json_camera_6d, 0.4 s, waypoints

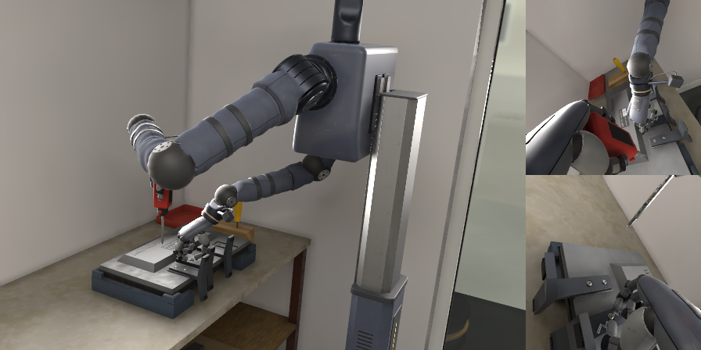R -216 258 1659, -7 96 26, -95 1 -30, 8, tips 17 30 106, 18 64 108, 6 43 74, -10 40 66, -22 39 60. L -267 48 1502, -6 96 28, -22 26 -94, 36, tips 16 -22 124, 21 -73 125, 4 -73 125, -12 -69 122, -28 -69 109. Base. Camera 794, 7 -96 -27
{"right": {"position": [-0.216, 0.258, 1.659], "rotation": [0.291, 0.271, -0.917, -0.954, 0.013, -0.299], "gripper": 0.008, "thumb": [0.017, 0.030, 0.106], "index": [0.018, 0.064, 0.108], "middle": [0.006, 0.043, 0.074], "ring": [-0.010, 0.040, 0.066], "little": [-0.022, 0.039, 0.060]}, "left": {"position": [-0.267, 0.048, 1.502], "rotation": [0.973, 0.121, -0.197, -0.223, 0.262, -0.939], "gripper": 0.036, "thumb": [0.016, -0.022, 0.124], "index": [0.021, -0.073, 0.125], "middle": [0.004, -0.073, 0.125], "ring": [-0.012, -0.069, 0.122], "little": [-0.028, -0.069, 0.109]}, "base": [0.000, 0.000, 0.000]}

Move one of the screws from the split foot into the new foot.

{"right": {"position": [-0.215, 0.257, 1.659], "rotation": [0.291, 0.271, -0.918, -0.954, 0.013, -0.299], "gripper": 0.000, "thumb": [0.017, 0.035, 0.106], "index": [0.019, 0.058, 0.107], "middle": [0.006, 0.043, 0.073], "ring": [-0.010, 0.040, 0.066], "little": [-0.021, 0.039, 0.060]}, "left": {"position": [-0.267, 0.047, 1.501], "rotation": [0.973, 0.121, -0.197, -0.223, 0.262, -0.939], "gripper": 0.021, "thumb": [0.016, -0.051, 0.115], "index": [0.020, -0.055, 0.121], "middle": [0.005, -0.064, 0.123], "ring": [-0.012, -0.065, 0.120], "little": [-0.028, -0.069, 0.109]}, "base": [0.000, 0.000, 0.001]}
